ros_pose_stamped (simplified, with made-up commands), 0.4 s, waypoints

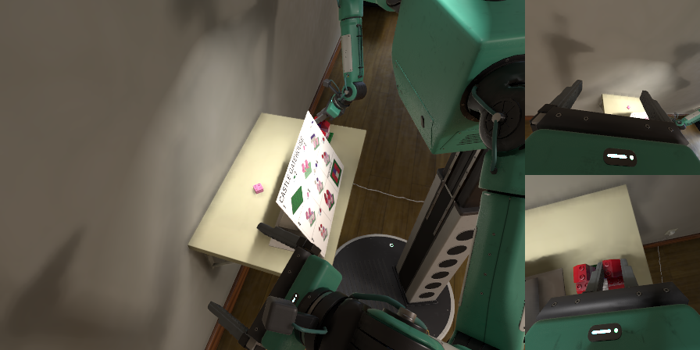R 249 -497 103, 56 -29 -77, -45 -89 1, 31. L 537 421 635, 65 -68 -34, -61 -73 30, 110. Base. Camera 491 637 1065, 1 -66 -75, -99 7 -8
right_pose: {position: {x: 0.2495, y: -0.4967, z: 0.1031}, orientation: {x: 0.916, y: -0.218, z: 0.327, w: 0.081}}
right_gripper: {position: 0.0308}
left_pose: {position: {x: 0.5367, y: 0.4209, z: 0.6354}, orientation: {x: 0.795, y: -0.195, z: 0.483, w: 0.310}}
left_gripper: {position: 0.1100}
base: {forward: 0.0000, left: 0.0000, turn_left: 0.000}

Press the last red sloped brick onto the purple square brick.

right_pose: {position: {x: 0.2504, y: -0.4961, z: 0.0887}, orientation: {x: 0.918, y: -0.219, z: 0.322, w: 0.079}}
right_gripper: {position: 0.0191}
left_pose: {position: {x: 0.5368, y: 0.4215, z: 0.6353}, orientation: {x: 0.795, y: -0.196, z: 0.483, w: 0.309}}
